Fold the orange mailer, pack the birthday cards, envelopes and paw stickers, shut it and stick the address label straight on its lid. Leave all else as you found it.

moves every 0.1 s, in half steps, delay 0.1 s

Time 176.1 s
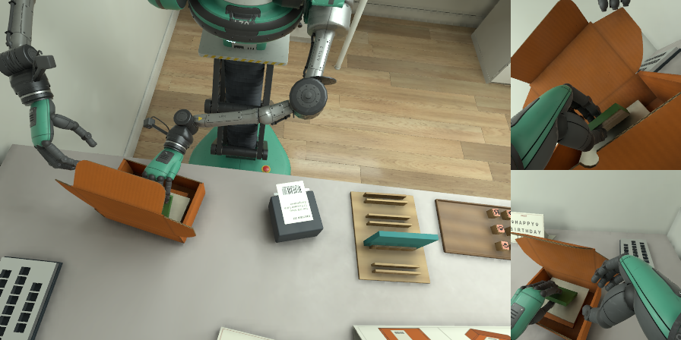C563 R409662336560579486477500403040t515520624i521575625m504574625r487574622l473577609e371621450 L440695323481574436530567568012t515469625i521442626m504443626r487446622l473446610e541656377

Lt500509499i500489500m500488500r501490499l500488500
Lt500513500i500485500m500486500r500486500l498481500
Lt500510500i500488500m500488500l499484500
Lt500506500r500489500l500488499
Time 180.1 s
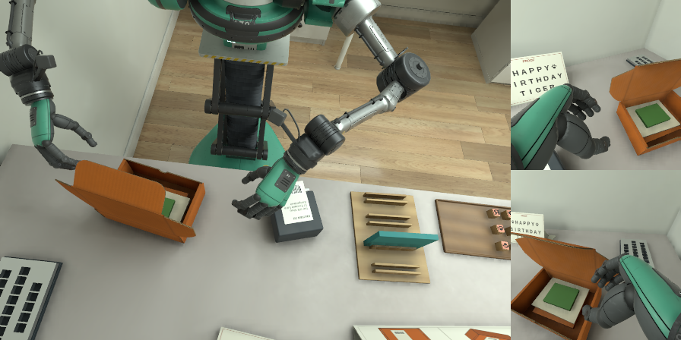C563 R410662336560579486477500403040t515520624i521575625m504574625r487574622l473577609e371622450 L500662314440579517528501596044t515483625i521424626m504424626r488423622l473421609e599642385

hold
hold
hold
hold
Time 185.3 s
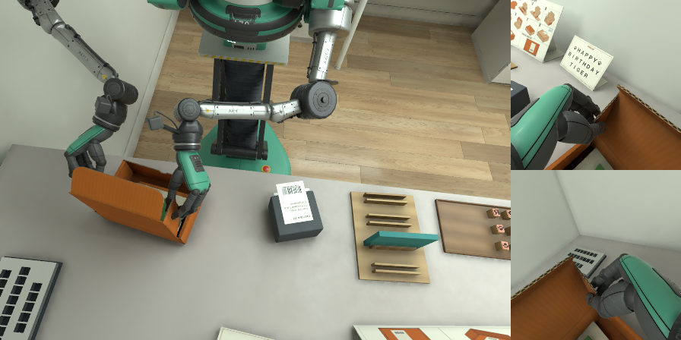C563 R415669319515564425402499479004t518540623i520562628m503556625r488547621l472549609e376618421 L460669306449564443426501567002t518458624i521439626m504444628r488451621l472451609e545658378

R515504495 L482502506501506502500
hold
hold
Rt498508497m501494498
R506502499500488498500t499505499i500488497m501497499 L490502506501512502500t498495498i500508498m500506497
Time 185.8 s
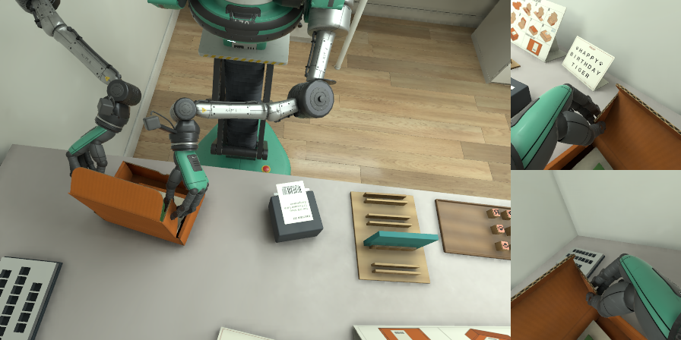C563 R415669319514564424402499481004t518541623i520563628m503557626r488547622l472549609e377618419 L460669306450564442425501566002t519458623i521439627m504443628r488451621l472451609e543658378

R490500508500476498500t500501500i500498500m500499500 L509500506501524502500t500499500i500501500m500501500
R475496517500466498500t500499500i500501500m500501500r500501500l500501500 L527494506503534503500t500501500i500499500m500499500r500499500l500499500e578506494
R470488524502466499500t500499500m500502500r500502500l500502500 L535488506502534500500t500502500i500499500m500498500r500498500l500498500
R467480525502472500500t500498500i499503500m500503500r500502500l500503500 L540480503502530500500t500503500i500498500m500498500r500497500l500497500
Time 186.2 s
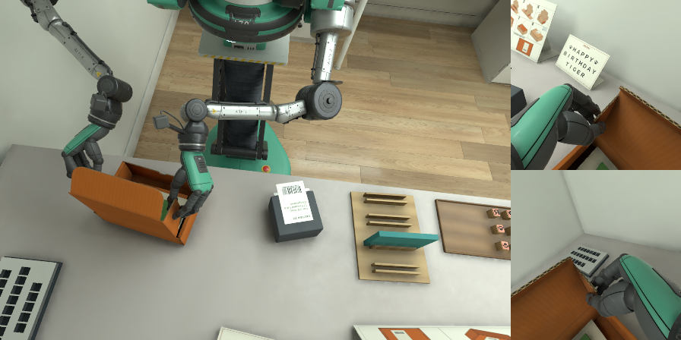C563 R413669320524564427405500469005t518540624i520564629m504557626r487547622l472549609e374619427 L462668307443564449433500574004t519458624i521437627m504443628r488450621l472450609e551659378

R468476523500474500500t500497500i499505500m500503500r500503500l500503500 L538478503502528500500t500503500i500497500m500497500r500497500l500497500
R464480520500470500500t499491500i500507498m500507499r500507500l500509500 L539480499502530500500t499508500i500494499m501491498r500490500l500491500
R460480513500462500500t498485501i501510499m500511500r500516500l500517500 L541480491500538500500t498514501i500491499m501488499r500484500l500483500
R455478508500456500500t498481501i501514498m500514500r500520500l500519501 L543478483500544500500t497519501i500488499m500486498r500481500l500479500e581472505
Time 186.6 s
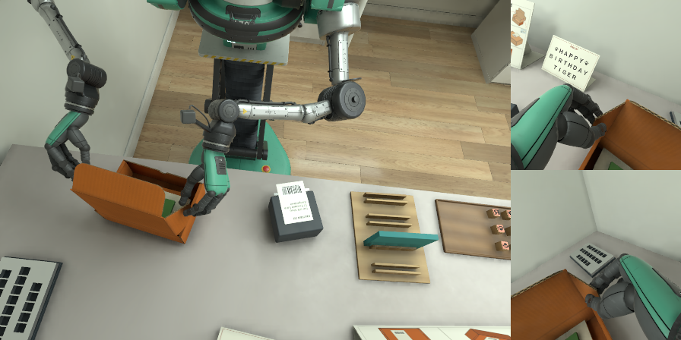C563 R407665325538565434413500450012t517536624i519565629m504562626r487552622l472554609e371621444 L470664308434564462450500586011t518462624i521434627m504438628r488445621l472446609e566658378

R455476506500456500500t499480500i501515498m500516500r500520500l500521501 L541476483500546500500t498520501i500486500m500486499r500481500l500482501
R460478503498458500500t499487500l501514500 L535478482502542500500i500490500m500489499r500485500l500484500
R469492493497464497500r500511500l501511499 L524494477501536504500t499508500i500496500l501490500
R478506480495470495500 L509508471501530506500i500500499
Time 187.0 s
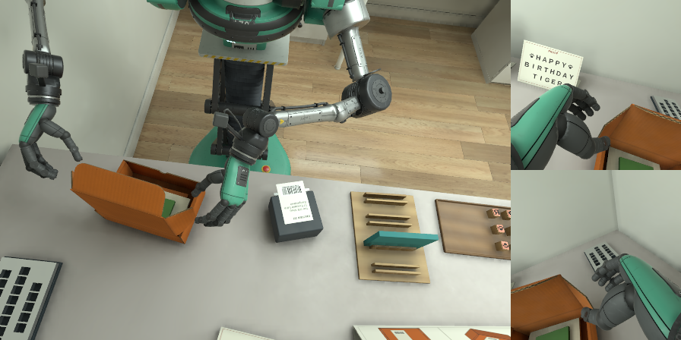C563 R400661327556565449432501427051t515514624i521580626m504580625r487575622l472579610e371622453 L477660306425564483478500598050t516484625i521419626m504421626r488422621l472422610e580652379

R484518472497474495500 L502518467500528508500
R485520470497476495500i500499500 L498518467500526508500
R484520472497476493500 L500518467500524508500
R484520474496476493500 L499518471500524508500
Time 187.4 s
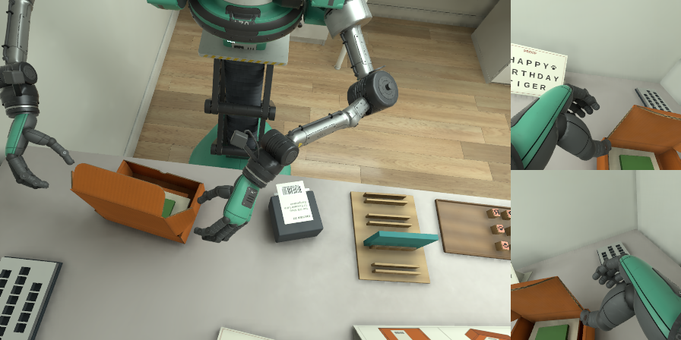C563 R396663323568561459448501415055t515512625i521582625m504581625r487581622l473584609e371621447 L478662300420560499499499600054t515487625i521419625m504418626r488418621l473416610e582650379

R482520471496474493500 L498520467502526509500
R480524462496468493500 L498524458502532511500
R483522461494468490500 L496520458500532510500
R491512475493480494500 L498514475498520508500
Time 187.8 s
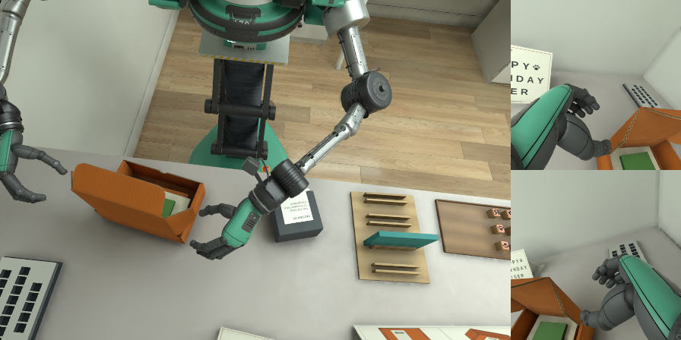C563 R393667317578556472466502406054t515512625i521581625m504581625r487581622l473584609e372622435 L478666293418555515517499598054t515487625i521419625m504418626r488418621l473416610e575650376

R497502493497494497500
hold
R501496504
hold
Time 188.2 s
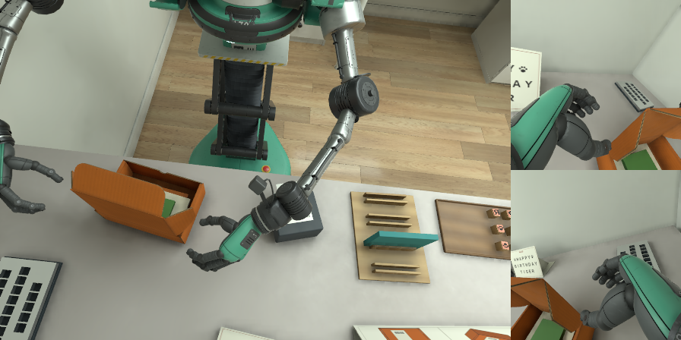C563 R392669314582553478474500403054t515512625i521581625m504581625r487581622l473584609e374624428 L477668290418553522526500597054t515487625i521419625m504418626r488418621l473416610e569650375

hold
hold
R529512499497502493500t500502500i500498500m500498500r500498500l500498500 L479512509503502507500t500497500i500502501m500502500r500502500
R559520502497504487500t500505500i500495500m500495500r500495500l500495500 L462522522505504514500t500494500i500505501m500506500r500505500l500503500
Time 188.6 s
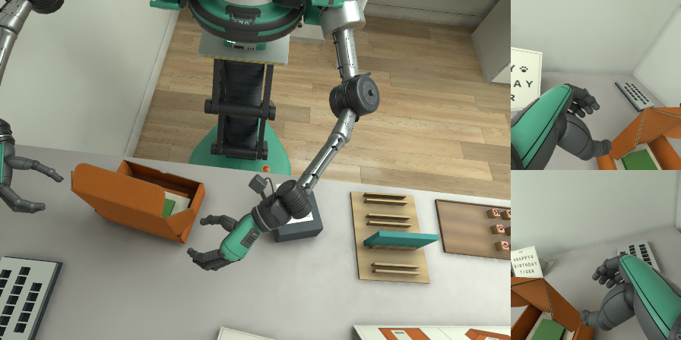C563 R392669314582553478474500403054t515512625i521581625m504581625r487581622l473584609e374624428 L477668290418553522526500597054t515487625i521419625m504418626r488418621l473416610e569650375

R568520506498502489500t500505500r500495500e498532518 L451522534504504511500i500505500e486522507
R560506506t500505500i500495500m500495500r500495500l500495500e498518518 L453508534t500495500i500506500m500506500r500505500l500503500e499510506
R559500504t500504500i500495500m500495500r500494500l500495500e499510512 L453500534t500496500i500507500m500506500r500505500l500503500e498502501
R560496500498500500500t501504500i500495500m500495500r500494500l500495500e501508506 L452498530t500496500i500506500m500506500r500505500
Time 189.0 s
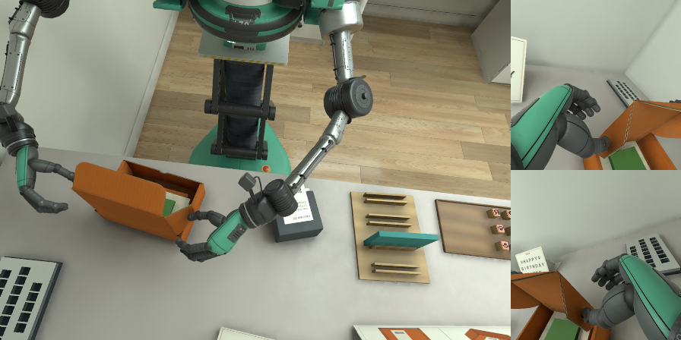C563 R402672314585547476473500404045t515516624i521577625m504577625r487577622l473579609e374629431 L470672295415547525528500596044t515482625i521424626m504424626r488422621l473419610e567654376

R555498493t501504500i500495500m500495500r500494500l500495500 L451500523t501496500i500507500m500506500r500505500l500503500
R550500487t502504500i500495500m500495500r500494500l500495500 L451500515t501495500i500507500m500506500r500504500l500503500
R541500483t502504500i500495500m500495500r500494500l500495500 L457500508t501495500i500506500m500506500r500504500
R532500485t502499500i500495500m500495500r500494500l500495500e505514487 L464500504t501495500i500507500m500506500r500504500l500503500
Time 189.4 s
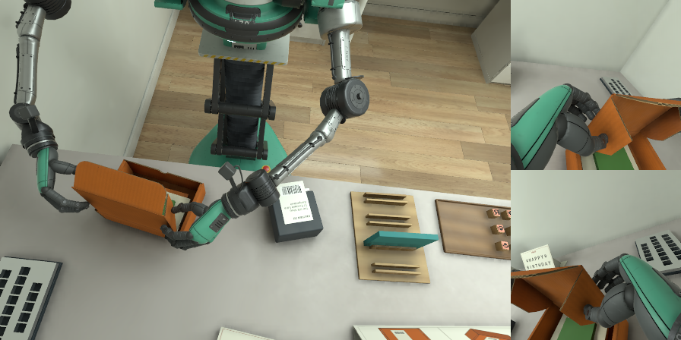C563 R413672314585547476473500404034t513521624i521570625m504571625r487569622l473573609e374630430 L460671300415547525528500596031t514477625i521432626m504431626r488429621l473422610e564654376

R526500488i500495500m500495500r500494500l500495500e505514487 L472500504t501501500i500502500m500506500r500504500l500503500
R519500490t501498500i500495500m500495500r500494500l500495500e504512491 L477500503t502497499i500504499m500501499r500507500l500506500
R513498491i500495500m500495500r500499499l500495500e504508493 L484500500t502490497i500506497m500501498r500509500l500510500
R510500492i500495500m500495500l500495500e504508493 L486500499t503482495i500509497m500502498l500513500
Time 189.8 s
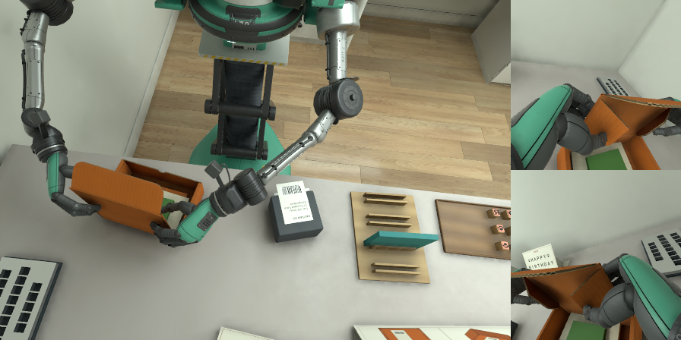C563 R420672311585547476473500404028t514520624i521563626m504564625r487562622l472566609e375632428 L453671301415547525528500596022t513475624i521437626m504437626r488435621l473427610e560653375

R508500494i500494500m500495500l500495500 L488498497t503482495m500504498
R504500493i500494500m500495500l500495500 L492498498t502486496i499507498r500503499
R503500495i500499500m500494500l500495500 L497498497t501495499m500502500r500503499l500503499
R503500497t501508499i500498499m500499499l500495500 L497498497t500503501i500503499r500501500
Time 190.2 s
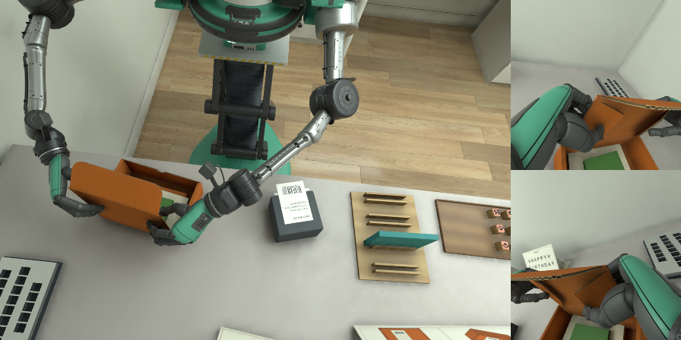C563 R421672309585547476473500404023t514520624i521557626m504558626r487562621l472560609e376633426 L451672301415547525528500596005t515461621i521443624m504440623r488441621l473440610e557653374

Rt502515498i500495498m500499499 Lt500500501i500504500l500502500
Rt502521495i500491496m501498497r500499500 Lt500497499i500504499m500501500
Rt502516496i500491496m501496498 Lt500497499i500502499r500501500
Rt501512497i499489496m500495498l500497500 Lt500498500i500502500m500501501l500502500
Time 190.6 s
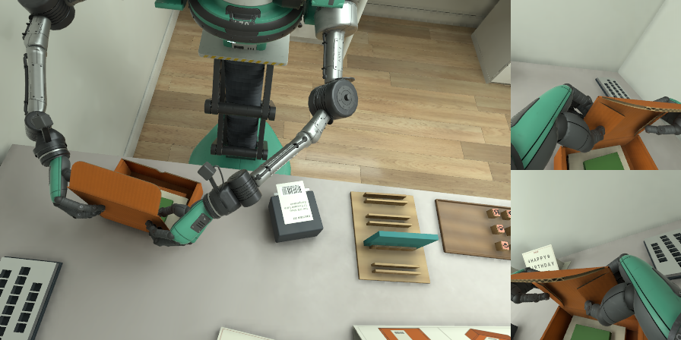C563 R421672309585547476473500404013t515527624i521555625m504556625r487562621l472555609e376634426 L451672300415547525528500596007t515464623i521444624m504441624r487442621l472442609e556653374

Ri499489496m500495499r500499500
Ri499488496r500499500l500497500 Lt500499500
Rt501513496m500495499l501497500 Lt500497500i500503500m500502500l500502500
Rt501514496i500489496r500499500 Lt500495499i500504499
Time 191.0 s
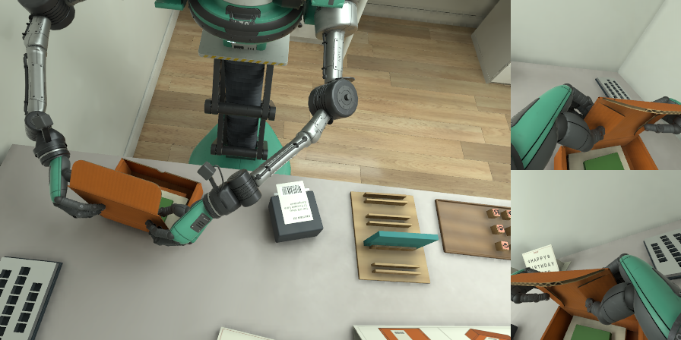C563 R421672309585547476472500404006t515531623i520552624m504553624r487561621l472552610e376634426 L451672300415547525528500596007t514465623i521444625m504442625r487443621l472444609e556653374

Rt501511497i500492497m500496499l501499499 Li500503499
R500500498t500504499i500497499m500499499l500501500 L500500500t500499499i500500499m500499500l501500500
Rt500500499i499501500m500501500r500501500 L499502498t500501500i500499500m500498500r500499500l500499500
R500502500t500499500i499502500m500502500r500502500l500502500 L502502499t500502500i500498500m500497500r500498500l500498500
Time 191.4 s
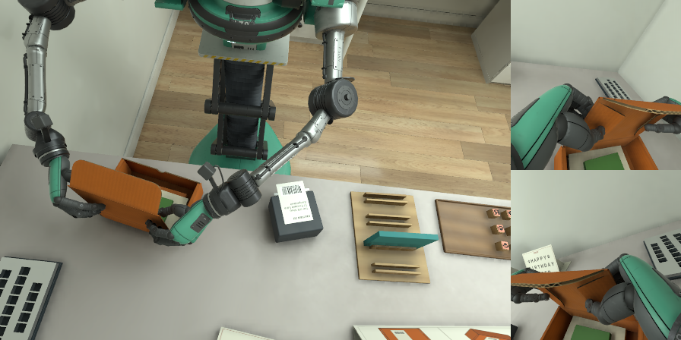C563 R421672308585547476472500404007t515530623i521552625m504552624r487560621l472552610e376634426 L451672300415547525528500596006t514465623i521444625m504443625r487443621l473444610e556653374

R499502504t500499500i500502500m500503500r500503500l500503500 L506500501t500502500i500497500m500497500r500497500l500497500
R498500508t500498500i500502500m500503500r500504500l500504500 L507500504t500502500i500497500m500497500r500497500l500496500
R496500509t500495500i500507500m500508500r500506500l500506500 L507500506t500505500i500492500m500493500r500493500l500494500
R496500507t500488500i500516499m500517500r500511500l500515500 L507500506t500513500i500484500m500488500r500487500l498485500
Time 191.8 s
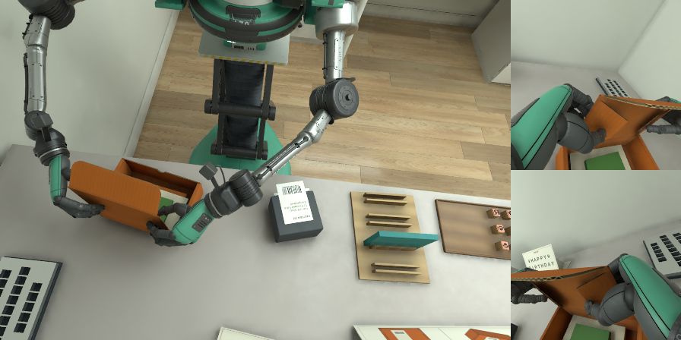C563 R421672309585547476473500404015t515527623i520557625m503557625r487564621l472556610e376634426 L452672300415547525528500596014t515469624i521440625m504439625r487440621l473440610e557653374

R496500507t500481500i500523498m501521499r500512501l500522500 L507500506t500521500i500481500m500485500r500483500l500485500
R498498508t500476499i501525499m501520500r500513501l500522500 L505500505t501527499i500482500m500483500r500487501l501481500
R498498508t501473498i501520500m500518500r500515501l500519500 L505500505t501529498i500484501m500482501r500482500l501483500
R498498508t501475497i500515501m500517501r500517500l501516498 L507498506t502529496i500484500m500481500r500483500l501484498
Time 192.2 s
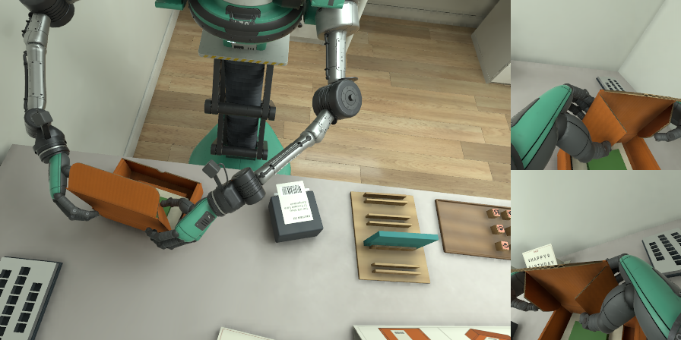C563 R420672311585547476472500404063t515504623i521583624m504580625r487579622l472580610e375633428 L453672302415547525528500596059t515494624i521419625m504421625r487422622l473420610e559654375

R496500509t501488500i500510501m500516500r500518499l501513496 L507500506t501516498i500485500m500484500r500482499l500488496
R496500509t500500502i500508501m500510500l501510496 L507500506t500500502r500489500l500490496
R498498508t499504502l500507497 L507498506t499491503r500494500l499493497
R498498508t499505501 L507498506
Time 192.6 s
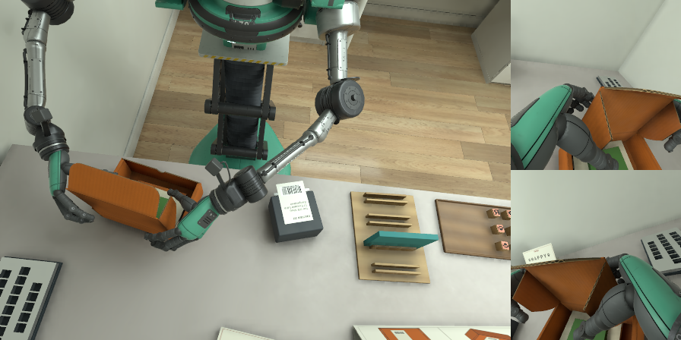C563 R420672313585547476472500404095t516488623i521597625m504598625r487598622l473595607e375633429 L454672303415547525528500596096t516512623i521402625m504402625r487402622l473403606e561654375

R498500508t499503501 L507500506
R498500508 L507500506
R498500508 L507498504
R496498507t501500500 L507498506
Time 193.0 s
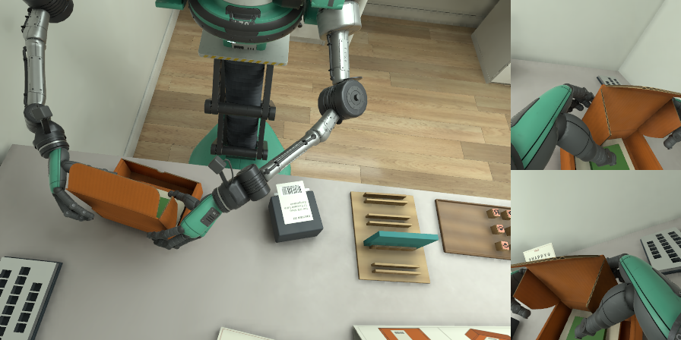C563 R419672314585547476472500404092t515491624i521598626m504598625r487599621l472599605e374632431 L456672304415547525528500596089t515505624i521401625m504402625r487401622l472401605e563655376

R496498509 L507498506
R498498510 L507500506
R498500508 L507500506
R498500508t500502500 L507500506
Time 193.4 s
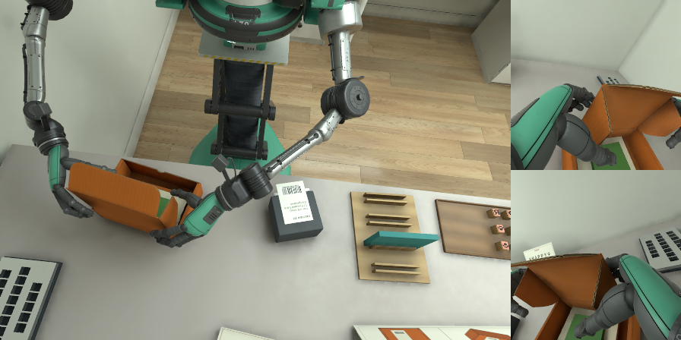C563 R419672316585547476472500404092t515491624i521598626m504598625r487599621l472599605e374632433 L457672305415547525528500596089t515505624i521401625m504402625r487401622l472401605e565655376

R498500508t500503500 L507500506
R498500510t500503500 L507500506
R494500509 L509498506
R485498513 L518498502
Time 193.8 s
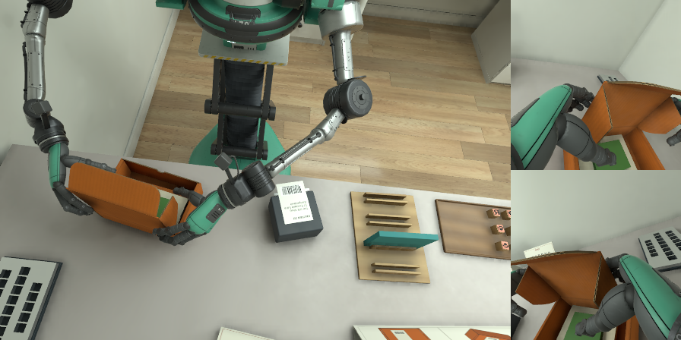C563 R418672317585547476472500404089t515494624i521598626m504598625r487599621l472599605e373631434 L458672306415547525528500596089t515505624i521401625m504402625r487401622l472401605e567655377

R472498516 L533498498e526496504
R450492521 L554492490
R430484525501500502500 L574482483499500498500
R420466524503500513500 L581468478497500487500
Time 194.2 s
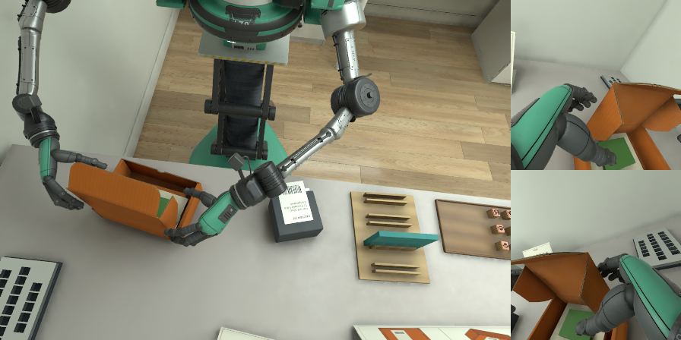C563 R410671321585547475472500404089t516495624i521598626m504598625r487599621l472599605e372630437 L466671305415547524528500596089t515505624i521401625m504402625r487401622l472401605e572655378

R425458523507500522500 L577456479493500478500
R451466515506500520500 L548464487494500482500
hold
L500500500
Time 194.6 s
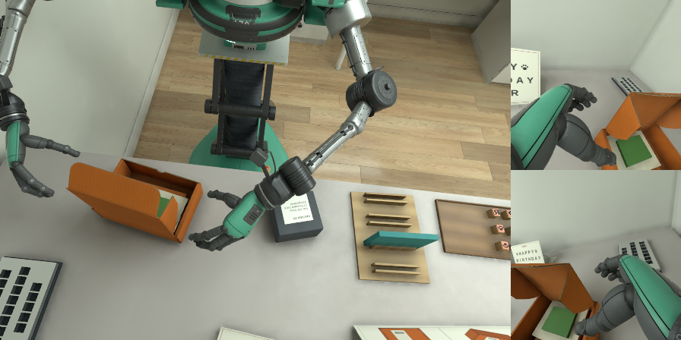C563 R398665325579557477472500404089t515495624i521598626m504598625r487599621l472599605e371625442 L479665301421557522527501596089t515505624i521401625m504402625r487401622l472401605e580649378

hold
R500500498
hold
R504482501503500507500t500507500i500495500m500494500r500494500l500496502 L497512512499500494500t500497500i500501500m500501500r500502500l500502501
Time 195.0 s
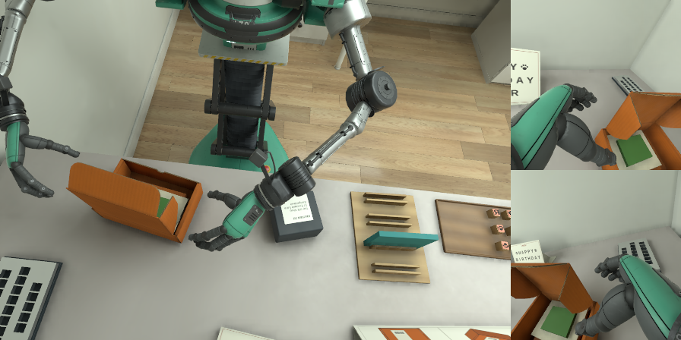C563 R398666324579558477472500404089t515495624i521598626m504598625r487599621l472599605e371625442 L479665301421557522528500596089t515505624i521401625m504402625r487401622l472401605e580649377

R510454500507500522500t500513500i500490500m500488500r500488500l500491504 L494534527499498485500t500489502i500505501m500503500
R515430499510500535500t499513500i500489499m500488500r500487500l500490504 L492552541497496479500t500497500i500501500m500501500r500502500l500501500
R516422500511500540500t499512500i500490500m500488500r500488500l500489502 L490560549498496475500t500490501i500505501m500504500l500501500e517496506
R519426496511500540500t500505500i500489500m500490500r500495500l500489501 L486560548497498477500t500504499i500500499m500501500l500499500e507498504
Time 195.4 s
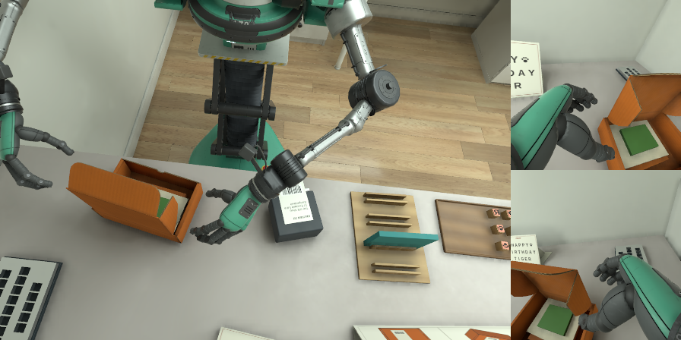C563 R399656325568571481472500404065t515507624i521587625m504587625r487586621l472589609e371623442 L478673307427566520526499597080t515499625i521404626m504404625r487403622l472403606e582649378

R524434487511500540500t500505500i500495500m500495500r500495500l500497499 L479558544497498479500l500500501
R537448474514500538500t500503500i500495500m500496500r500496500l500497499 L466558539498498483500m500499500
R553464459514500536500t500504500r500496500 L449554533499498487500i500499500
R570476447514500534500m500499500l500498500e528496398 L453544524
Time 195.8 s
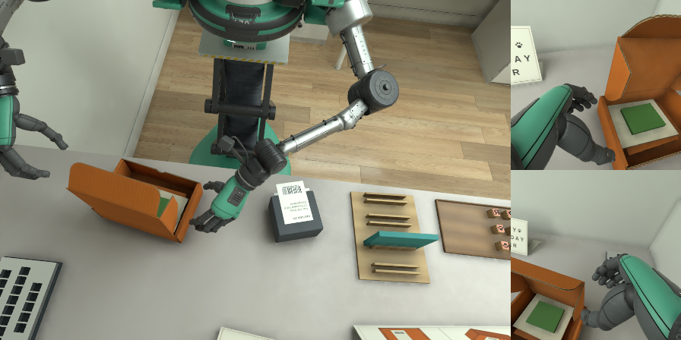C563 R403646323549586487472501404052t515513624i521580625m504579625r487581621l472582609e372622435 L474684315436575518524497597082t515502625i521405625m504405625r487403622l472404606e582650379

R581486437514500534500t501511499i500493499m500497499e545494381 L474532512
R588492434516498535500t500502500i500498500m500499500e557486380 L495522503
R592494433516498535500t500499500i500501500m500500501e574480378 L502514499500500500500t499500500
R590496433514498534500t500496501m500501501 L502518500
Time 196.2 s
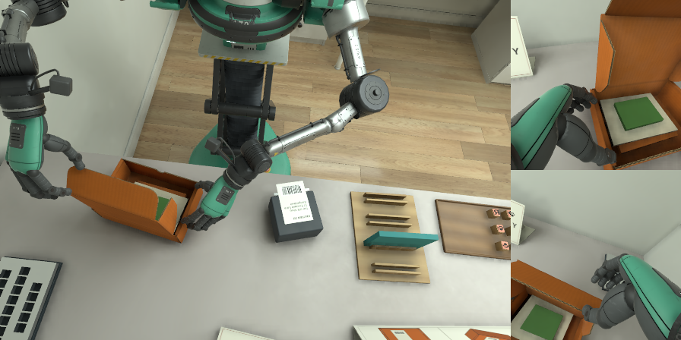C563 R420642309524597498472505404042t515519624i521575625m504577625r487579621l472580609e381621412 L468691318438576518524497597084t517504624i521404625m504404625r487403622l473405607e577654379

R588496431514498534500t500498500m500501500
R569500444512500528500 Lt495498500
R536502470 Lt493498500
R506502491501500504500 Li499500500
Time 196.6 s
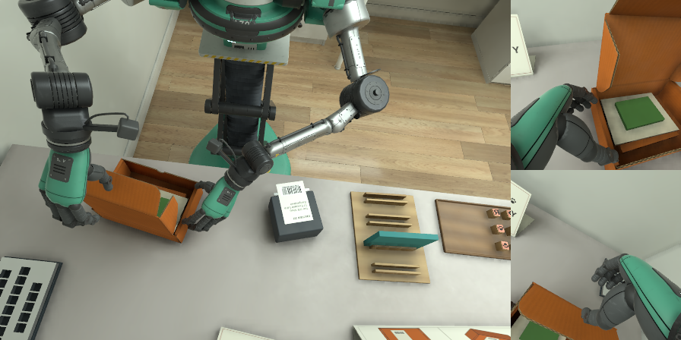C563 R435641298502600508471508405047t515515624i521577625m504578625r487578621l472580609e400616391 L469691318437576518524496597085t520504624i522404625m504404625r487403622l473405607e577654379

Lt491497500
Rt500501500
R500512510 Lt490496500i499500500
R503530530500502498500 L498512501
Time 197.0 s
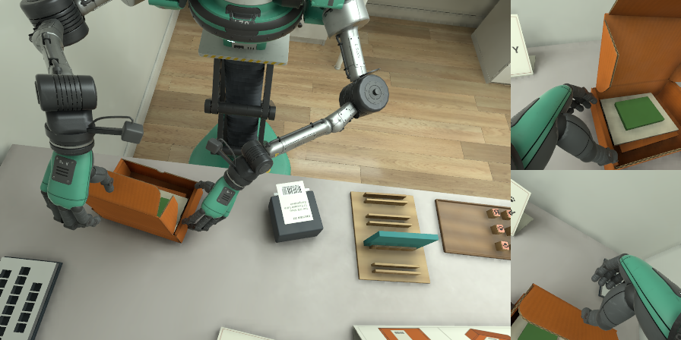C563 R435641298502600508471508405047t515515624i521577625m504578625r487578621l472580609e401615389 L468691318438576518524496597085t518504624i521404625m504404625r487403622l473405607e577654379

R508538553494504501500 L498510501t490496500
R514532571480502508500 Lt489496500i499501500
R521526577471500510500e441516560 Lt489495500
R524528572471498508500t500499500
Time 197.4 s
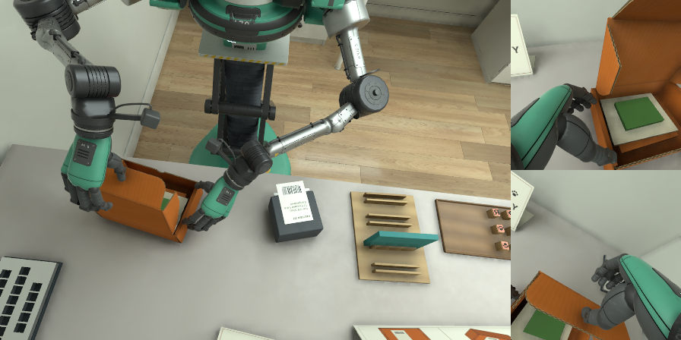C563 R437648309499600498470498405046t515517624i521577625m504578625r487578621l472580609e393619396 L468691318438576518523496597085t517504624i520404625m504404625r487403622l473405607e577654379

R521532558480498506500 Lt489495499i501501500
R517538543489500504500
R510540529
R506540518t500497501 Lt491495500i501501501
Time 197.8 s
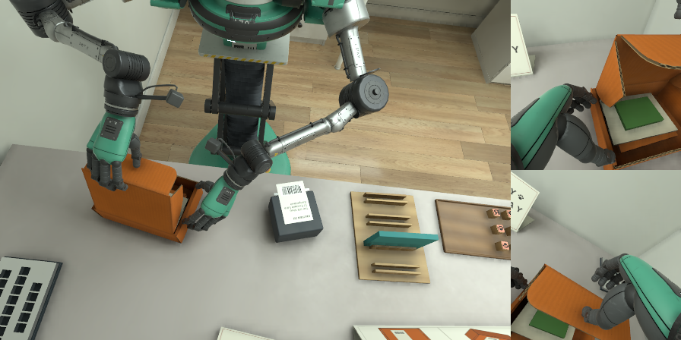C563 R441654320495599484470484406045t515517624i521577625m504578625r487578621l472580609e385623405 L468691318438576519523495597084t515503624i520404625m504404625r487403622l473405607e577653379

R503538507504500499500
R500536500509500498500
R499534494509500498500
R498532491509500498500 L500512500t491495500i501502500
